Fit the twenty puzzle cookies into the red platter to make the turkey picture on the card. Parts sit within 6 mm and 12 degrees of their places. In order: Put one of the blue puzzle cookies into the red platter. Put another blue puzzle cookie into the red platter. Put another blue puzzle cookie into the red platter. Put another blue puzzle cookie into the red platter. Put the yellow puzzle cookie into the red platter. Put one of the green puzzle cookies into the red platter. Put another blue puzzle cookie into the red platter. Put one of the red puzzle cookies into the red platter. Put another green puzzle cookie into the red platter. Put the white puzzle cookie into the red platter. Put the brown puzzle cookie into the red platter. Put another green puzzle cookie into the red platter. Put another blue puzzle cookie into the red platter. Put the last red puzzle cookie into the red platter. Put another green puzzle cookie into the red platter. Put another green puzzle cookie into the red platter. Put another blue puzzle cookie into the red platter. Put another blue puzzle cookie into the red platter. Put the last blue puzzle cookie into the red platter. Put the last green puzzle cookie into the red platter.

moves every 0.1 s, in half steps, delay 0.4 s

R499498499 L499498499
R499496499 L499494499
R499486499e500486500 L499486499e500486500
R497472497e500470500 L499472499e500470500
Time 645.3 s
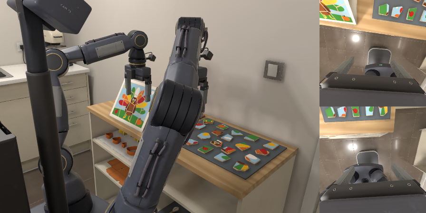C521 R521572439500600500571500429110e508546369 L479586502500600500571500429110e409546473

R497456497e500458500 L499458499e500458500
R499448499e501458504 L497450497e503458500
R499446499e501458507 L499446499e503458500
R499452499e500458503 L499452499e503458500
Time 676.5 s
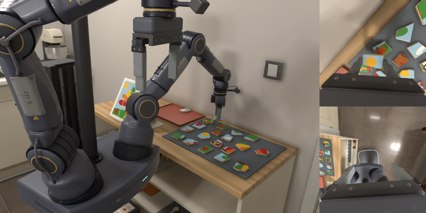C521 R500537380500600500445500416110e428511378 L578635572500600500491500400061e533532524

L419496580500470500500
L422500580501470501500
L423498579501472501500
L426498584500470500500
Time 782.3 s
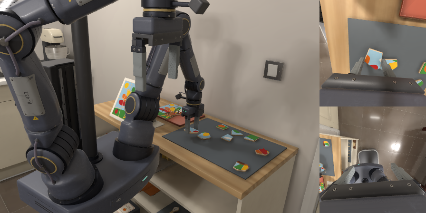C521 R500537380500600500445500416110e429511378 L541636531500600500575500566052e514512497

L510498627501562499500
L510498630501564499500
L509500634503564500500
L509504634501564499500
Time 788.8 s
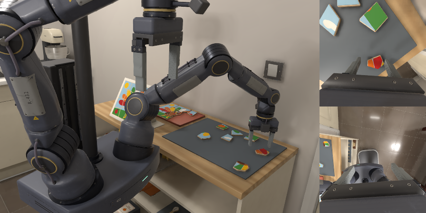C521 R500537380500600500445500416110e428511378 L613640500500600500599500487071e550541475

hold
hold
hold
hold
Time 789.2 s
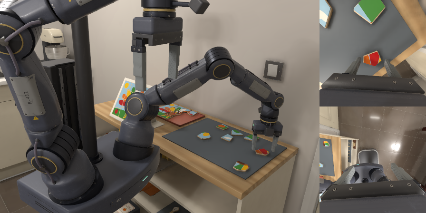C521 R500537380500600500445500416110e428511378 L615642496500600500599500488071e551543473

L497498503
hold
L497498503500498500500
L497498500
hold
L499504499
L497512500
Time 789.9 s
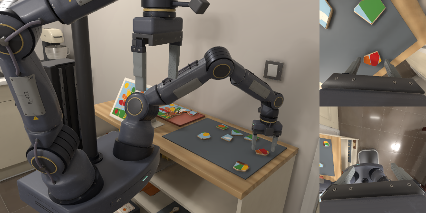C521 R500537380500600500445500416110e428511378 L615642497500600500599500488071e551543474

L497514500500500500483
L497508500
hold
hold
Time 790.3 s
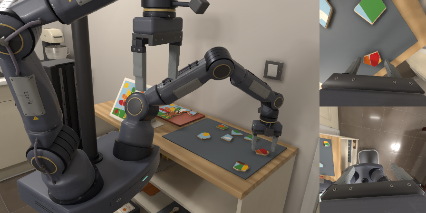C521 R500537380500600500445500416110e428511378 L615643497500600500599500489071e551543474

hold
hold
hold
L497498500500500500496
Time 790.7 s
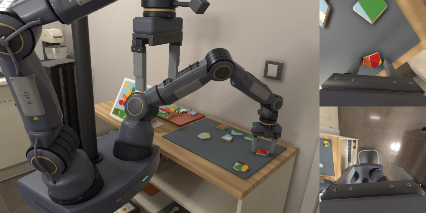C521 R500537380500600500445500416110e428511378 L615644497500600500599500489059e552544473

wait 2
L499486499
L499474501e493492496
L493470510500504500500e490486499
L482476521500510500500e489482509
L471476539500516500500
L461472554500522500500
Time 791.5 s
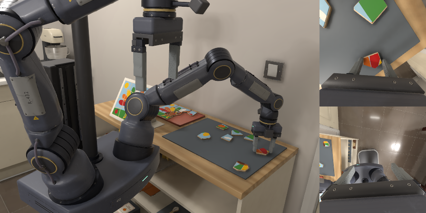C521 R500537380500600500445500416110e428511378 L615643497500600500599500489057e552544473

L449476570500528500500
L440484581500534500500
L438490587500538500500
L436494589500538500500
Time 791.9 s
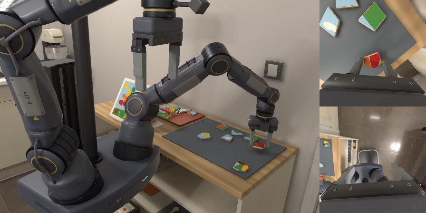C521 R500537380500600500445500416110e428511378 L611638503500600500598500480057e549540475

L436498589500536500500
L436498589500536500500
L436498589501538501500
L436498589501538501500
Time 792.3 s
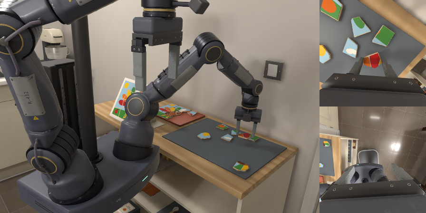C521 R500537380500600500445500416110e428511378 L599635519500600500590500457057e544532486

L436498589500538500500
L438498587500538500500
L438498587500538500500
L436498589500538500500
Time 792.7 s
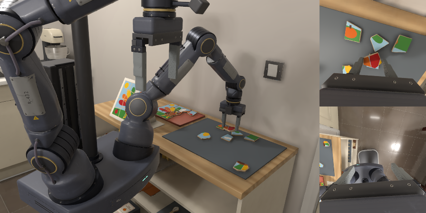C521 R500537380500600500445500416110e428511378 L585635540500600500573500432057e538527501

L436498586500536500500e488506541
L436498586501536499500e491508538
L436498589501538499500
L438498587500538500500
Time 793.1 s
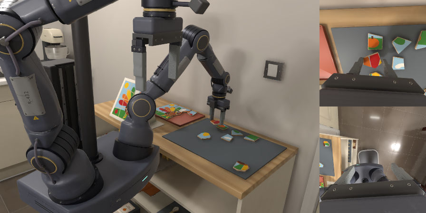C521 R500537380500600500445500416110e428511378 L572635559500600499552500415057e533527512

L435498590501538501500
L436498589503538500500
L437504584500536500500
L436514586500536500500
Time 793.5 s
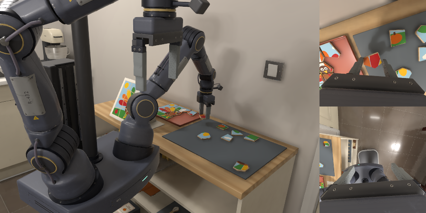C521 R500537380500600500445500416110e429511378 L561635575500600500531500405057e532528519

L446522573500532500500
L460524556501524499500
L474518536501516499500
L482512521501510499500
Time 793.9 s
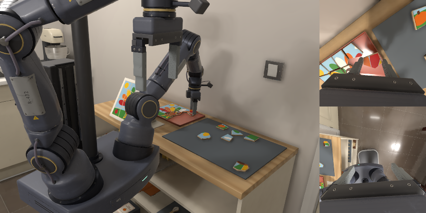C521 R500537380500600500445500416110e429511378 L548636593500600500505500400057e530532529

L492504509
hold
hold
hold
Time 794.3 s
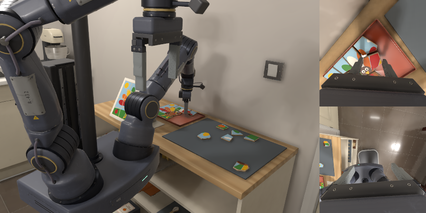C521 R500537380500600500445500416110e428511378 L540641604500600500489500401057e528539539

hold
hold
L500498497
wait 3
L497502497500502500500
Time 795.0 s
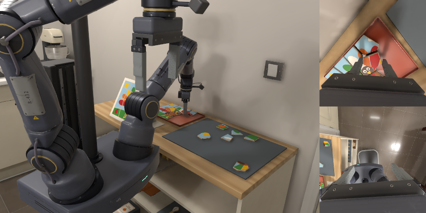C521 R500537380500600500445500416110e428511378 L540641605500600500488500401057e528540540

L497504497
L497508497500502500500
L499510499
L499508499
L499504499500500500510
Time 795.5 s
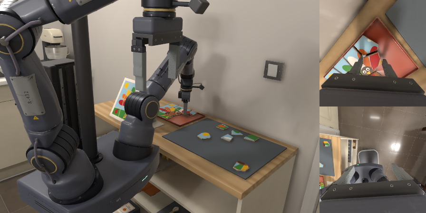C521 R500537380500600500445500416110e428511378 L540642604500600500487500401057e528540540

L499500499500500500506
hold
hold
hold
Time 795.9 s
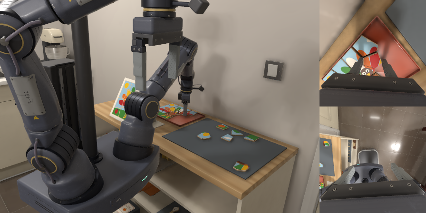C521 R500537380500600500445500416110e428511378 L540644604500600500487500401057e528541540

hold
hold
hold
hold
hold
